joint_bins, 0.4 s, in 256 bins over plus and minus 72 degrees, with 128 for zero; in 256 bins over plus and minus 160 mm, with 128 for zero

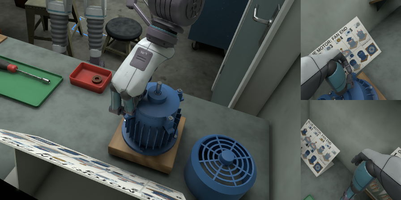R joints 84 37 -62 116 47 -97 64, 682 -70 364, 0 0 -100, 100 0 0, 119, tips 21 -14 152, 30 130 154, 6 130 155. L joints 115 59 -123 98 84 -34 16, 722 322 178, -7 4 -100, -88 47 8, 0, tips 22 -46 134, 28 -70 137, 9 -56 78. Torso joints 539. Base. Camera 1102 328 621, -68 6 -73, -4 99 12

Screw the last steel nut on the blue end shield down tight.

128 128 128 128 128 128 128 255 128 128 128 128 128 128 128 128 128 126 128 131 125 142 127 104 0 128 128 128 128 128 128 128 128 128 128 128 128 128
